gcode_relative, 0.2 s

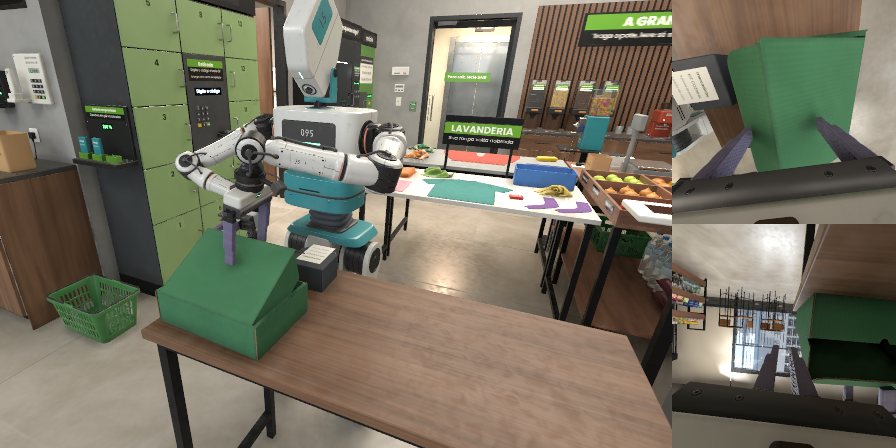R 465 -134 116, 98 8 -16, -7 100 6, 20. L 518 68 169, -5 -18 -98, 99 11 -7, 119. Base. Camera 1123 663 558, -81 -46 -36, -50 87 2

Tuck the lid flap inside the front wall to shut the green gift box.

T1 G91 G1 X1.3 Y-16.9 Z7.2 A-0.1 B1.9 C2.0 S19.8
T2 G91 G1 X2.5 Y0.0 Z-2.8 A-0.6 B2.2 C0.1 S122.6
